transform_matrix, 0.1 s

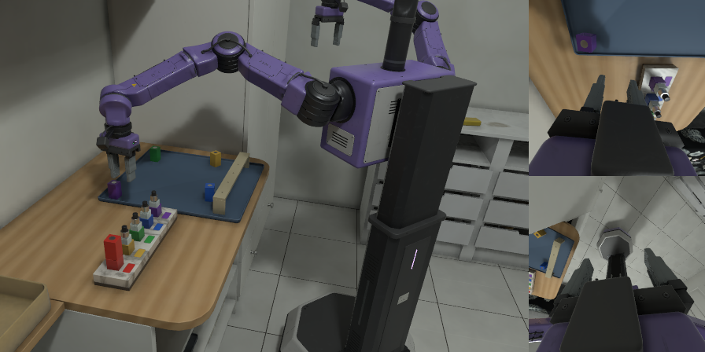R 465 -102 418, 0 0 -100, 0 -100 0, 94. L 331 698 119, -1 0 -100, -80 -60 1, 42. Base. Camera -778 986 704, 73 -51 -46, -54 -84 6
right matrix: 1.000 0.000 0.000 0.465 0.000 -1.000 0.001 -0.102 0.000 -0.001 -1.000 0.418; gripper: 0.094
left matrix: 0.601 -0.799 -0.009 0.331 -0.799 -0.601 -0.003 0.698 -0.003 0.008 -1.000 0.119; gripper: 0.042
base: 0.000 0.000 0.000

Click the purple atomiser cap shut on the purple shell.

right matrix: 1.000 0.000 -0.001 0.464 0.000 -1.000 0.001 -0.102 -0.001 -0.001 -1.000 0.418
left matrix: 0.636 -0.772 -0.002 0.401 -0.772 -0.636 0.003 0.704 -0.004 0.000 -1.000 0.102
